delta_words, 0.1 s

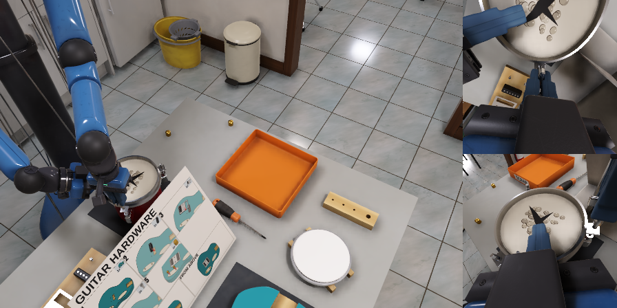R -372 946 668, 86 44 27, 30 0 -95, 0. L -337 916 585, 1 100 0, 98 -1 -17, 8. Base. Camera 1100, -3 78 63, 100 3 0

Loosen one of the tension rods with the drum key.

R left 1 down 6 away 1 tipleft 1 L up 4 near 1 ccw 16 tipleft 1 close 8 B500500500
